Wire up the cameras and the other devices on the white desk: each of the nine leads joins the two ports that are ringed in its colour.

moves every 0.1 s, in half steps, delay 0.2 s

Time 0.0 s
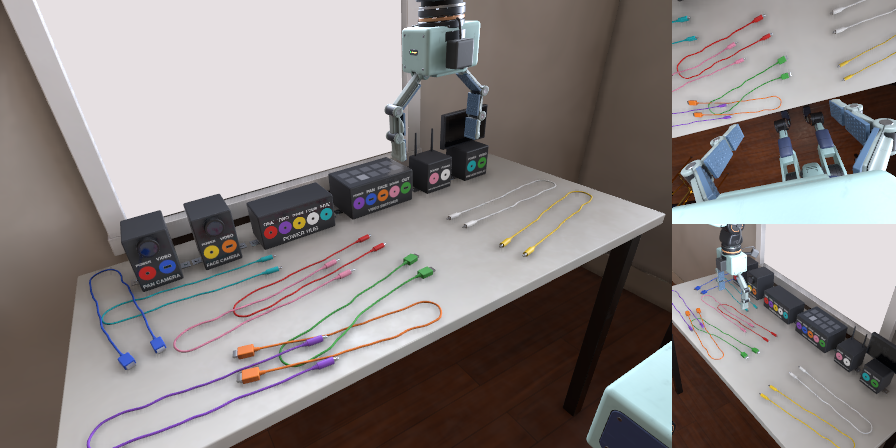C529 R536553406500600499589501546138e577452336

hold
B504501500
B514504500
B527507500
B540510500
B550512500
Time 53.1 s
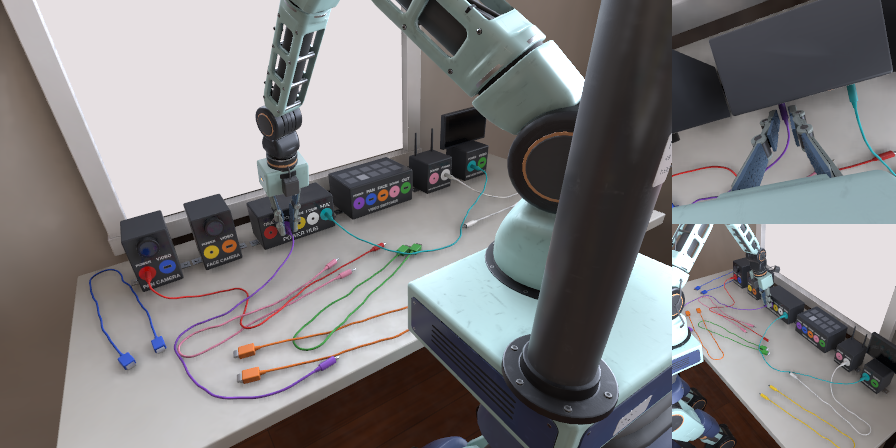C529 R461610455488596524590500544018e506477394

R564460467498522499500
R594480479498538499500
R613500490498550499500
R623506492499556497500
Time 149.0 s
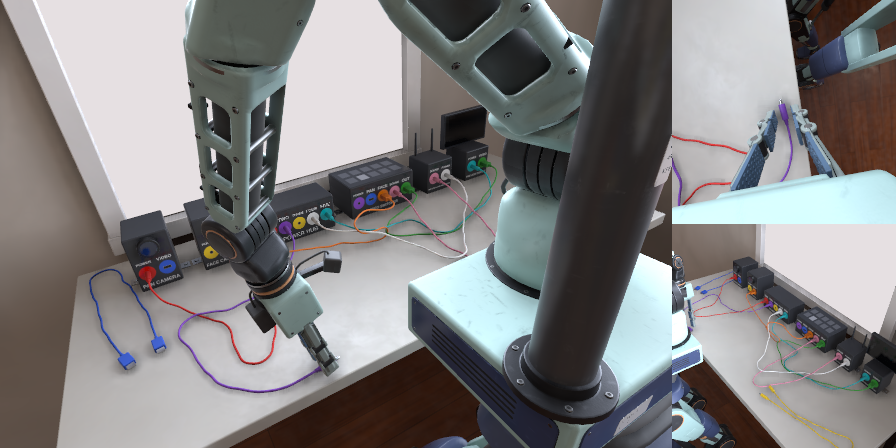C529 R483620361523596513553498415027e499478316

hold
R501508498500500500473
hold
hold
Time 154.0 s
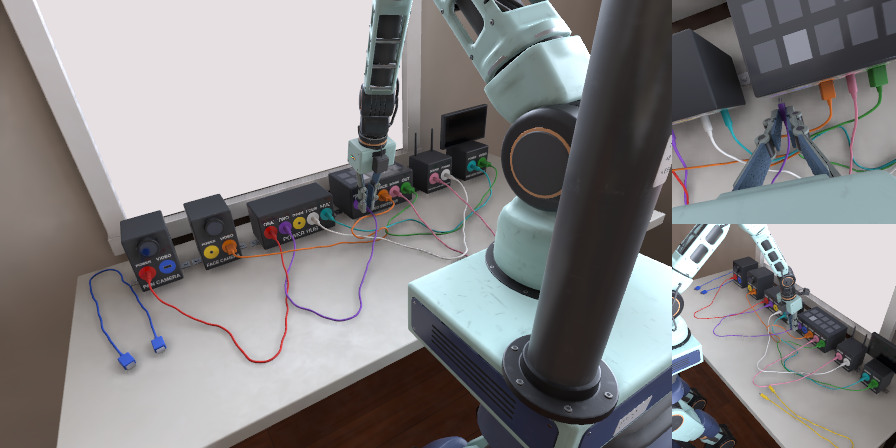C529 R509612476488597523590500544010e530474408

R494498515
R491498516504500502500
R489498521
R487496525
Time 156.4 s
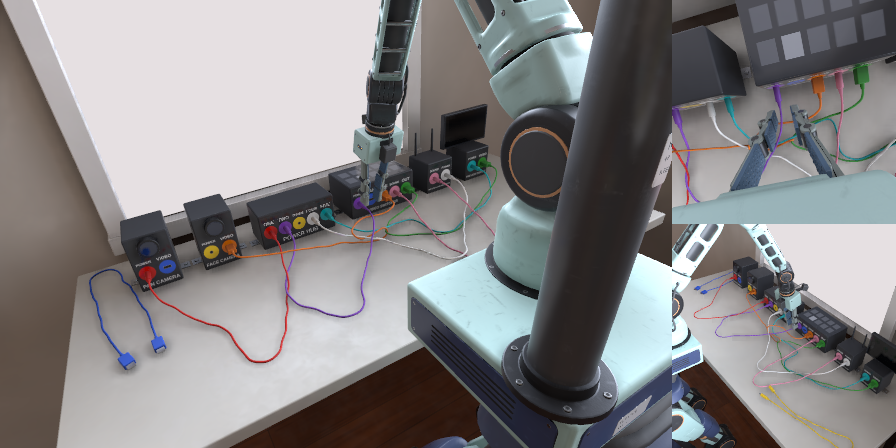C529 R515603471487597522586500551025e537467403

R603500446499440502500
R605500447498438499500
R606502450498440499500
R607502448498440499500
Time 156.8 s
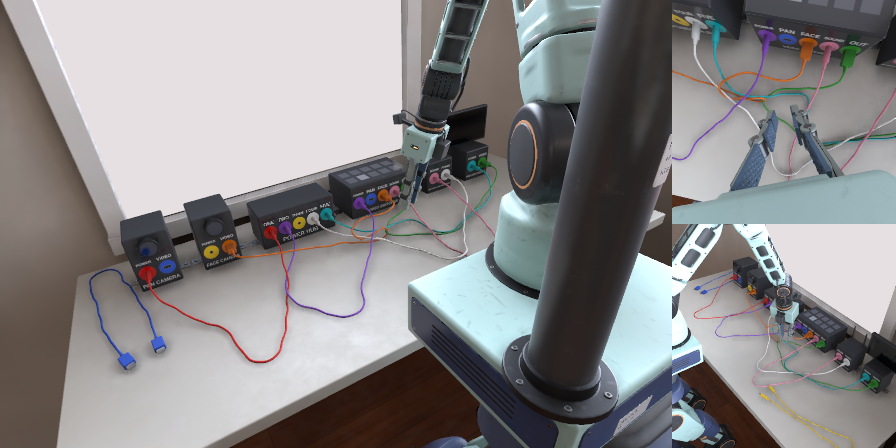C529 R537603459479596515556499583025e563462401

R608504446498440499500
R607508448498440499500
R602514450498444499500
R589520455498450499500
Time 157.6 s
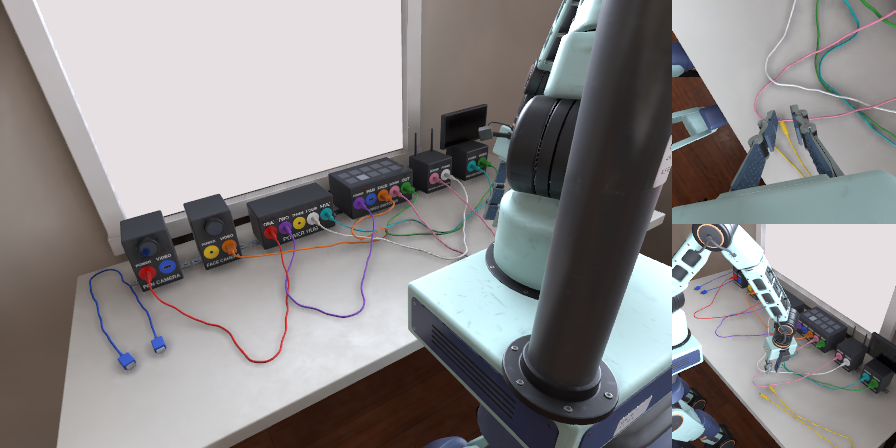C529 R579607438474596493475500597025e595466394

R505514498
hold
R500504500
R500502500
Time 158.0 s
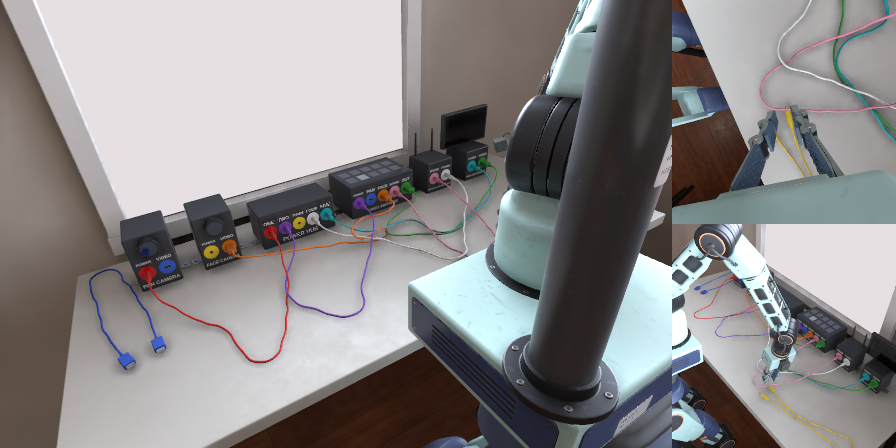C529 R584611435476597491466500594025e598469395

hold
hold
R508508506
R517518512499500502500
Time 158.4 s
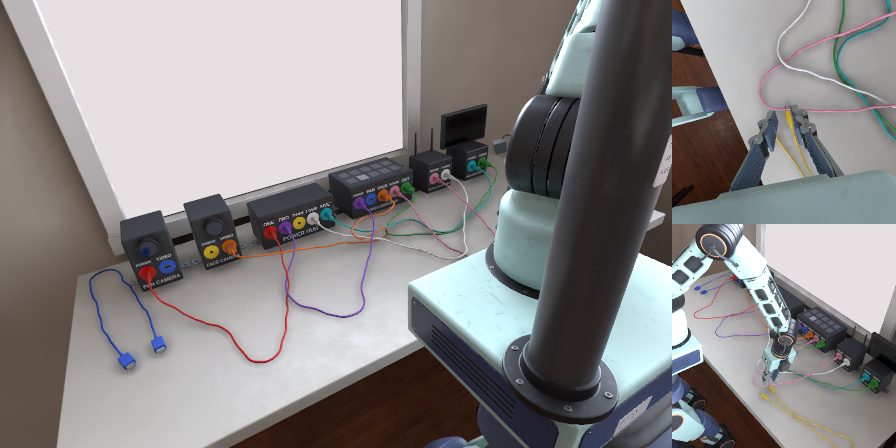C529 R584612436476597491466500594025e598469396

R516532513
R513542510
R507536505
R502522501
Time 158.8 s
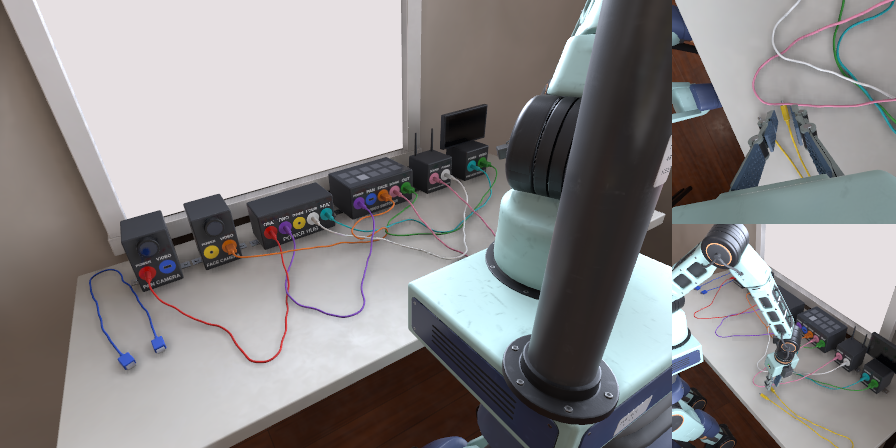C529 R587617438475596491466500594025e601473398

R500510500
R500506500
R500506500500500500490
R500506500500500500490
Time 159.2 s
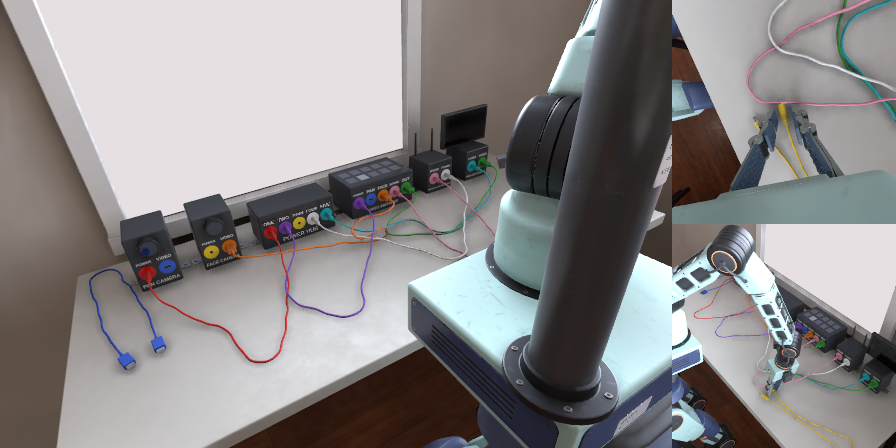C529 R588621438475596491466500594025e603477401

R498506499500500500490
R498504499500500500484
hold
hold
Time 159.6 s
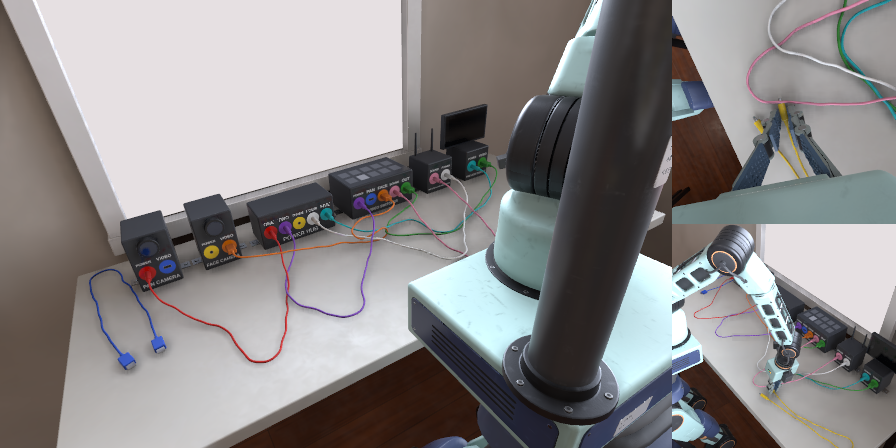C529 R588621438475597491466500594012e603477401

hold
hold
hold
hold
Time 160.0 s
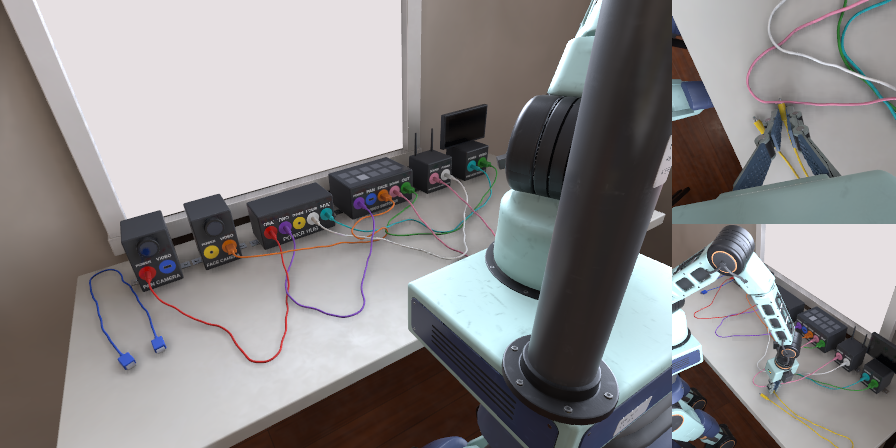C529 R588621438475597491466500594010e603477402

R511502505
R524496510
R537480516500504500500
R540460519500508500500e498484484
R524450515500508500500
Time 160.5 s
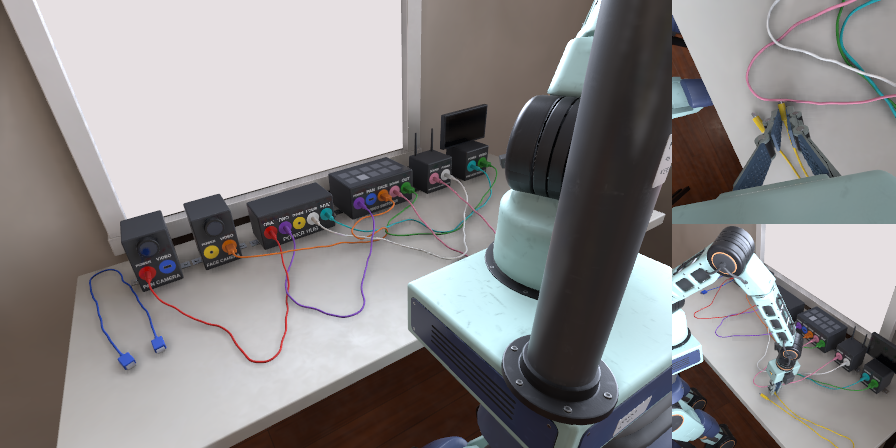C529 R590621439475596491466500594010e604478401

R507452509500506500500
R498466504500506500500
R497480501
R500490500
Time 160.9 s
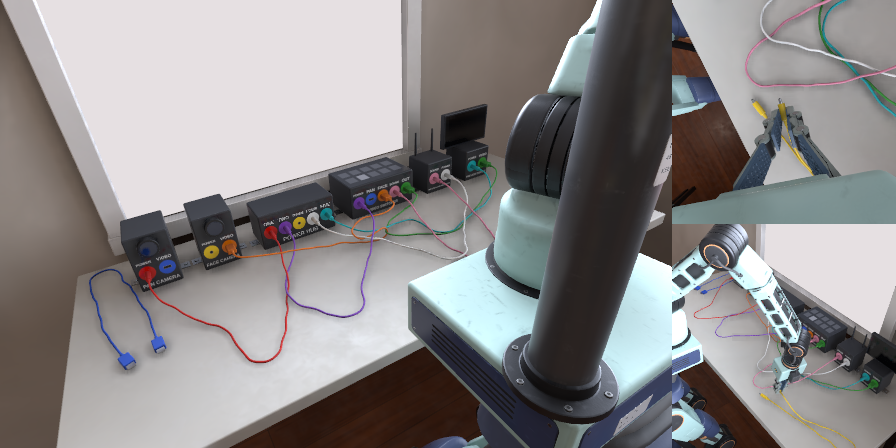C529 R596611442475596493471500596010e603473397

R500496500
hold
hold
hold
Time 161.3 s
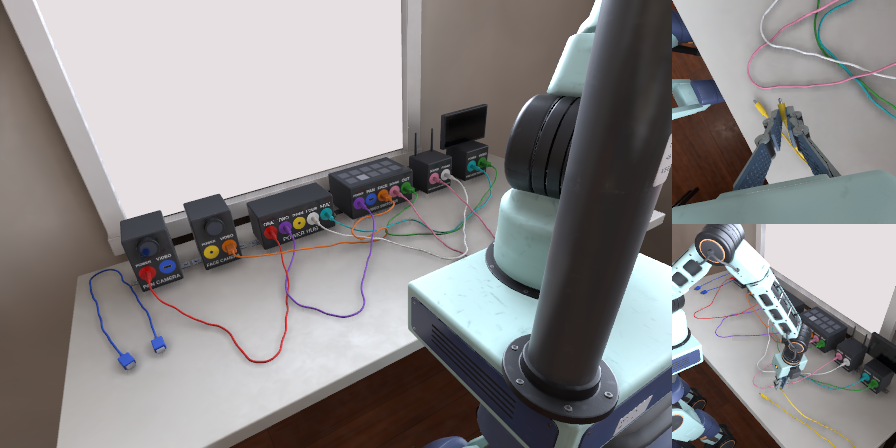C529 R595608442474596493473500596010e602471395

R489492500500504500500
R474480500500508500500
R450466500500516500500
R426456501500524500500
R404456500500530500500
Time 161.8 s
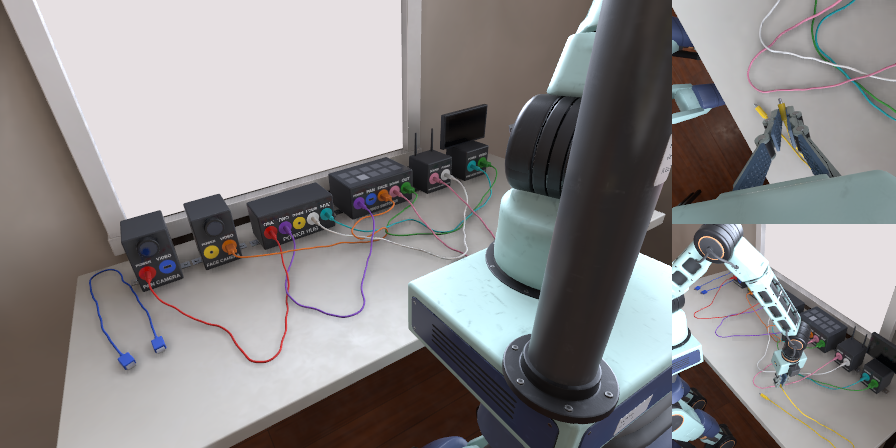C529 R593606442474596494475500597010e600469394

R389466500500534500500
R382480502499536502500
R378492500499538502500
R381498499500538500500
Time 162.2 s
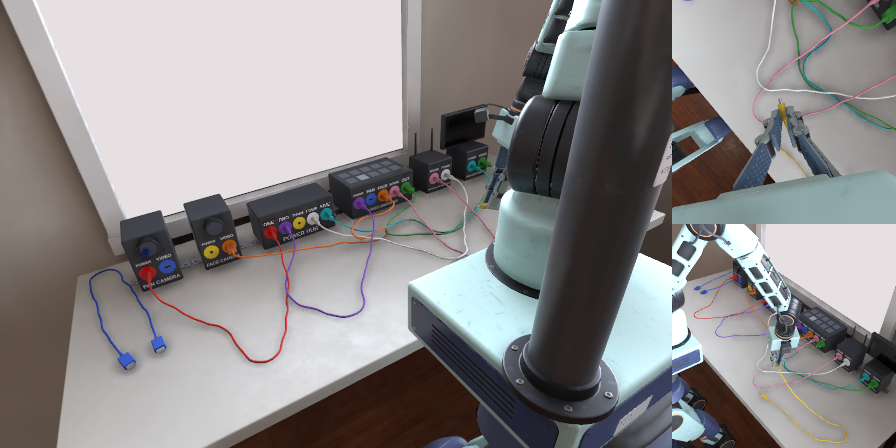C529 R573598443474597500497500600010e587460390

R383500500500538500500
R386500501499536502500
R392502504501534503500
R389504505501536503500
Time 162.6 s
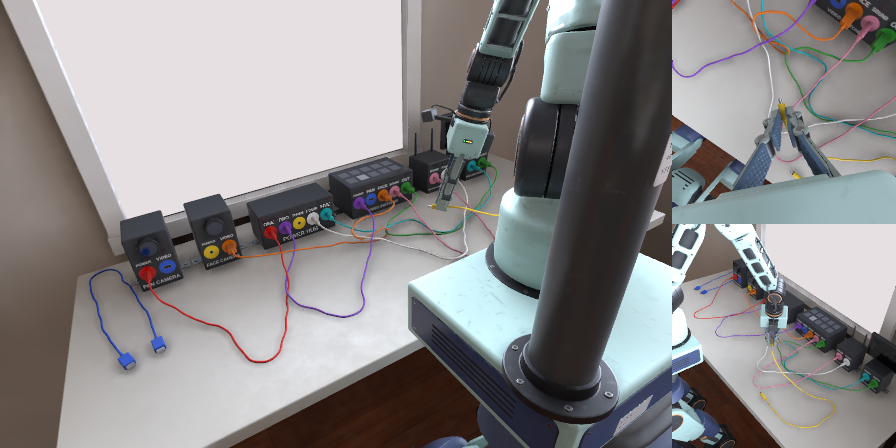C529 R546597443476597506526500597010e572456390

R383504509500540500500
R382506512500540500500
R384508511500538500500e415512505
R384508511502538501500e418518504
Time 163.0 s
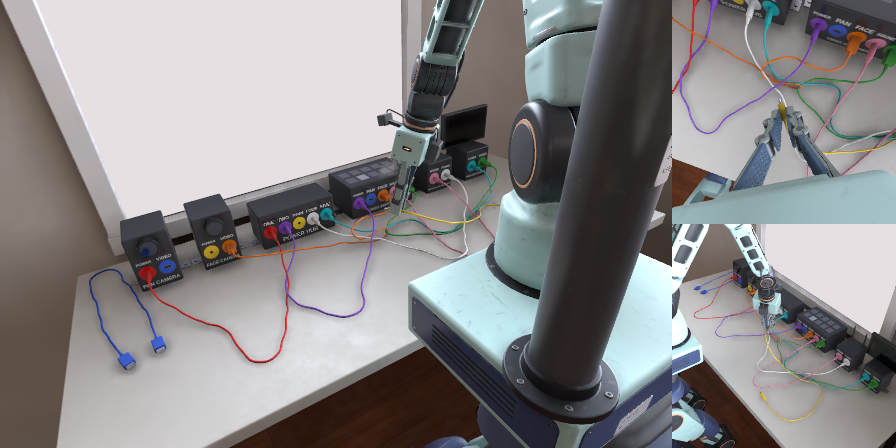C529 R522597444478597513552500585010e556456391

R384506511501540503500e408520496
R382506511499540502500e397524486
R384508511500540500500e394532479
R399524513502534501500
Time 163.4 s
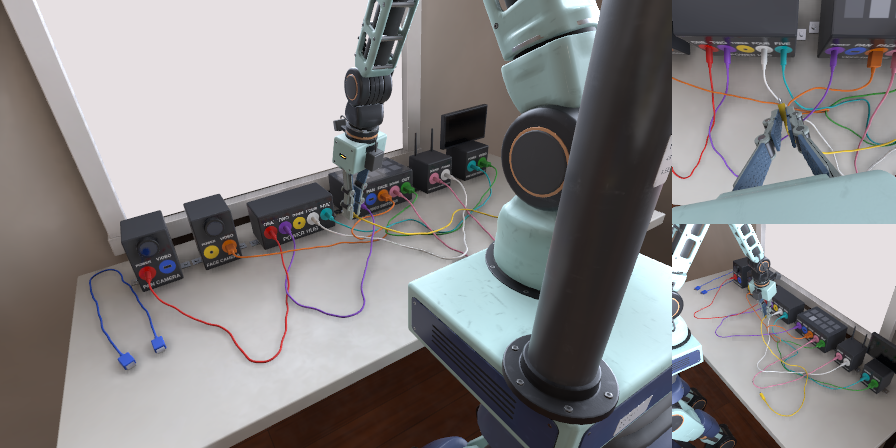C529 R497599447483597519575500567010e536460392

R423540517502524501500
R453550519501514503500
R479548519
R492532518
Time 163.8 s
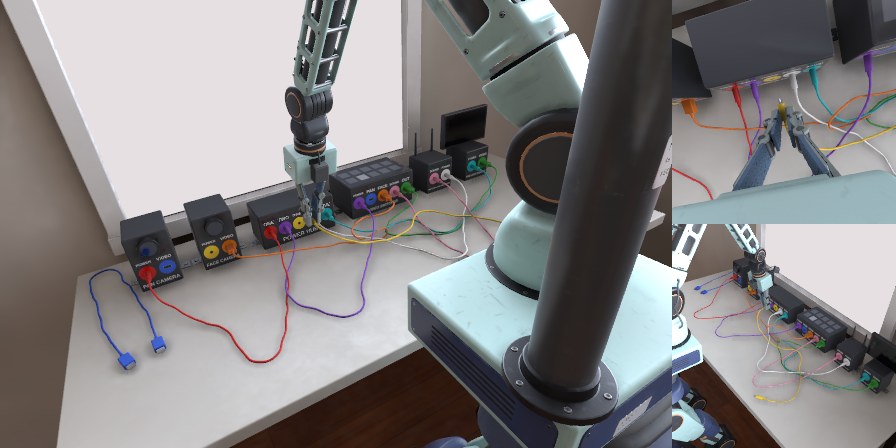C529 R475604451489597522589499546010e515469390

R494514515
R494504508
R498500506
hold
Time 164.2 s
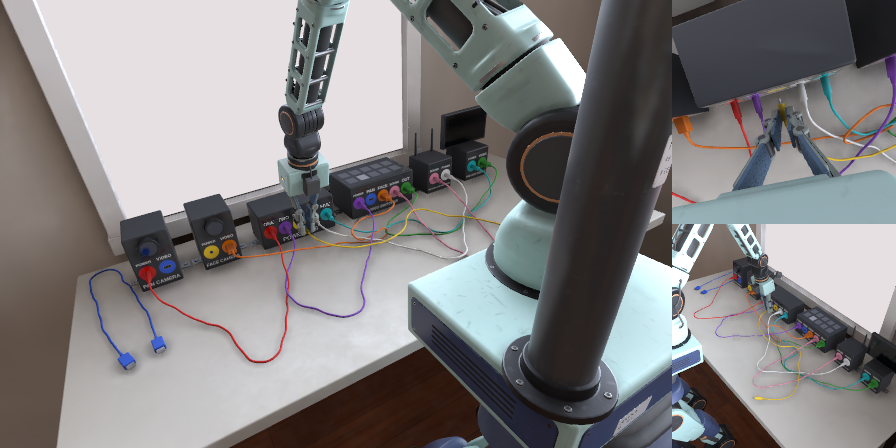C529 R471612455489597522590500544010e511475395

hold
hold
R498498504
R497498507
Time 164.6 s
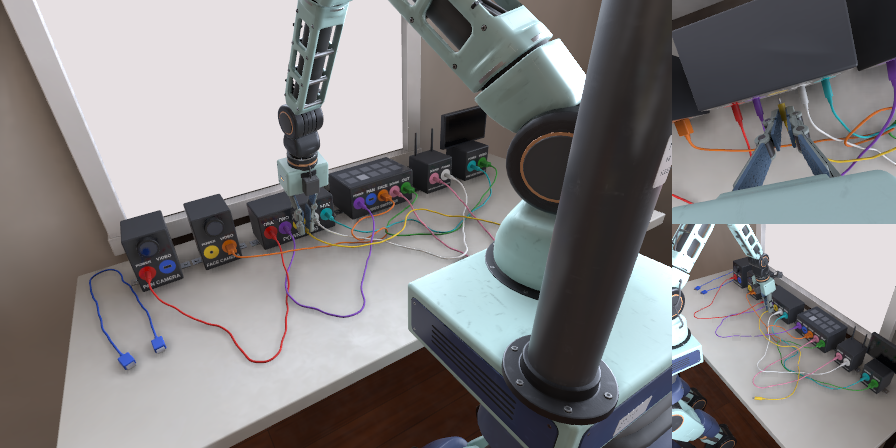C529 R471612455488597522590500544010e511475395

R496500509499500497500
R496500509
R496500509500500500500
R494498513
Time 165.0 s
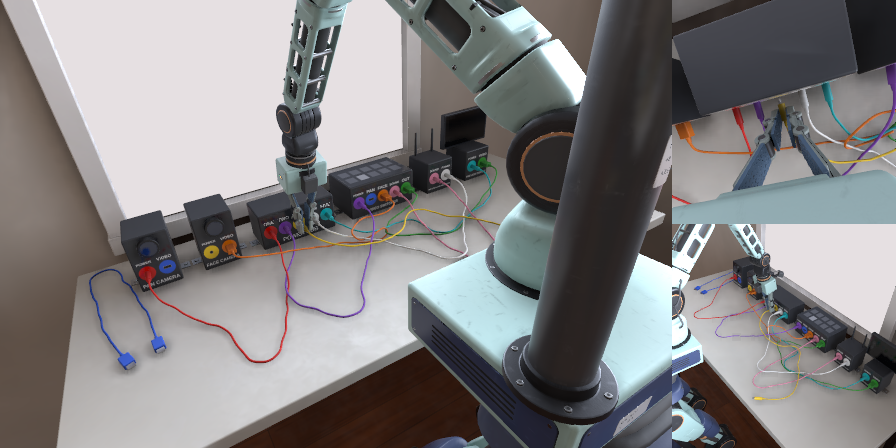C529 R470612457489597522590500544010e510476396

R493498517504500502500
R491498520
R490496524
R487496529505500504500
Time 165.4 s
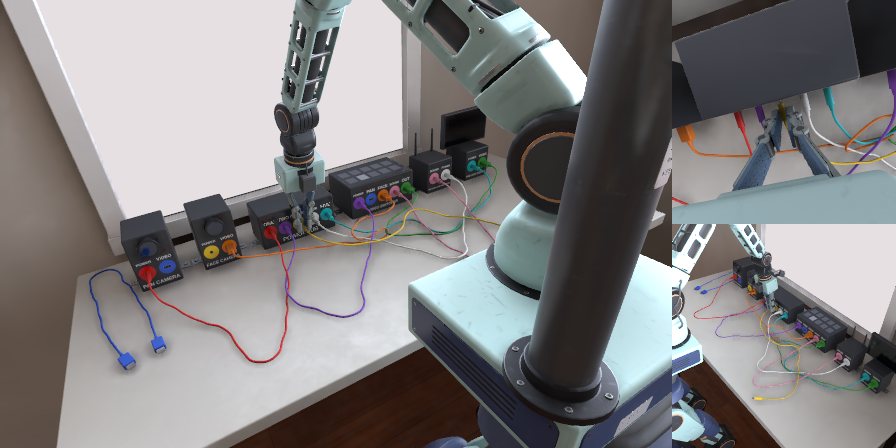C529 R470612458489597522589500545010e510477396

R487496529
hold
R494496513504502502500
R499498506
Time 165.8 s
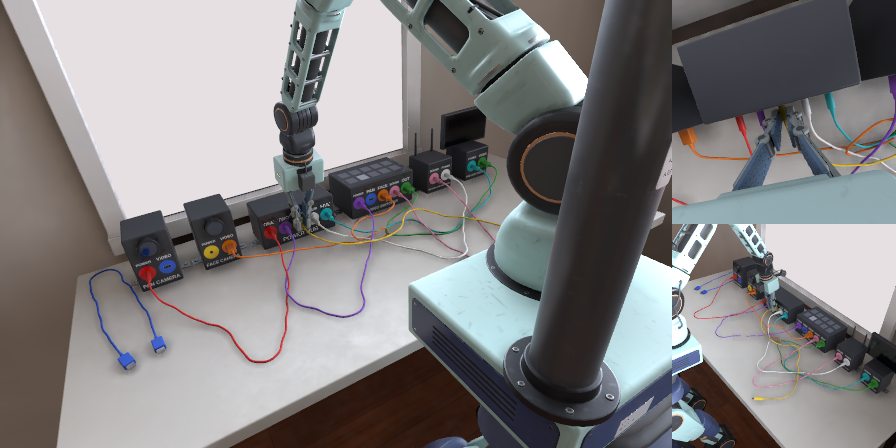C529 R469612459489597521589500545010e510478398

R502500501502500501500
R503500499
hold
hold
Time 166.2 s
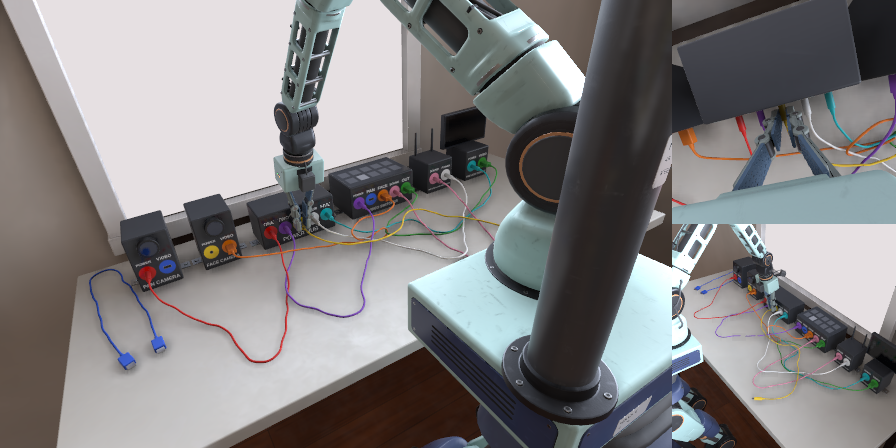C529 R469612459489597522589500545010e510477397

R503500499500500500510
R503500499500500500509
hold
hold
R502494496
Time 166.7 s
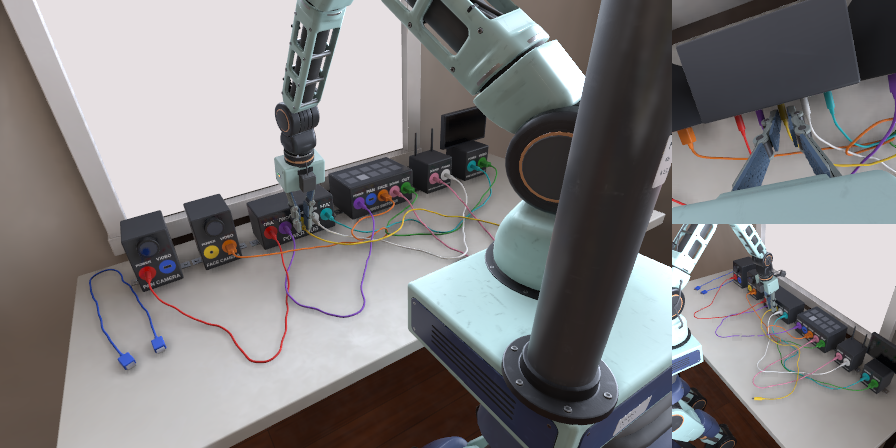C529 R469612459489597522589500545019e510477397

R505484489
R511468479
R519452467
R520446463
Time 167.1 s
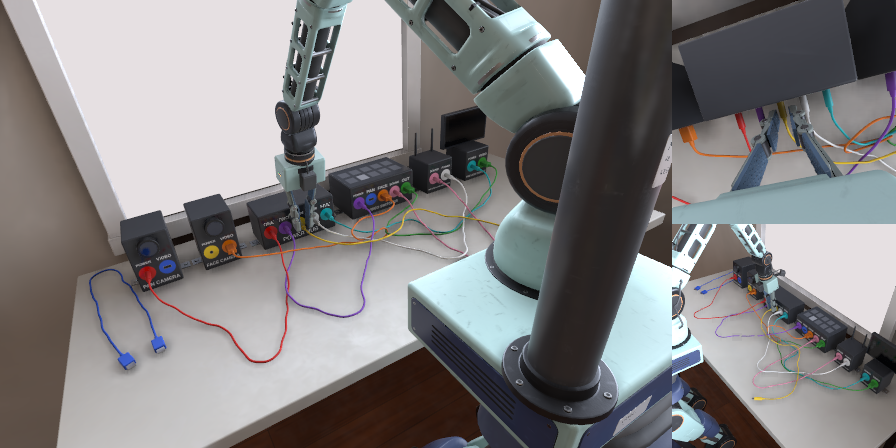C529 R470610458489597522589500545019e511476396

R518454464
R514468471
R510480482
R504490491
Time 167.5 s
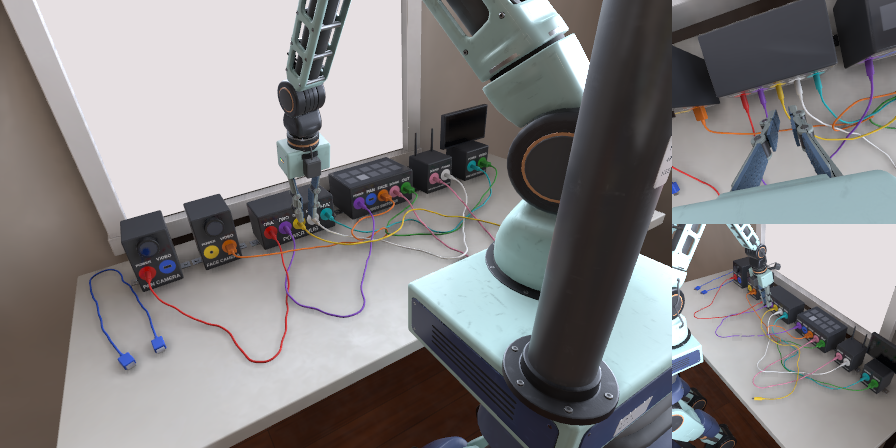C529 R474600451488597522589500545019e516466388

hold
R500500500
hold
hold
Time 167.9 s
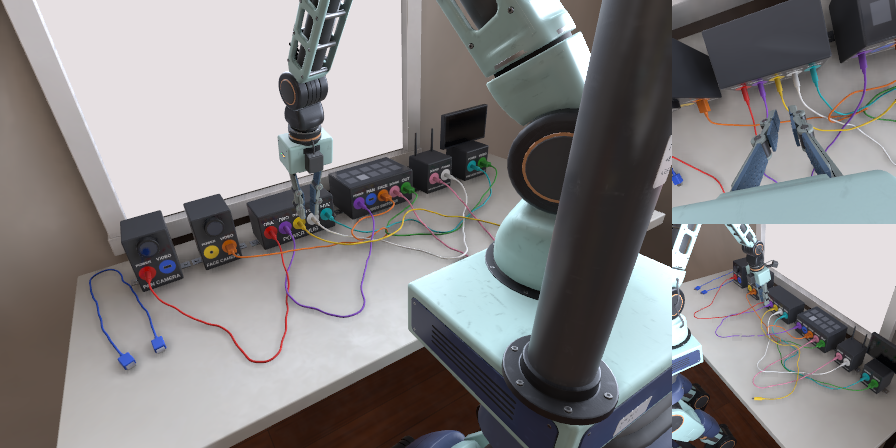C529 R475597448489597522589500545019e518464385

B500502500
B501506500
B501513500
R498500499 B501519500
B501525500
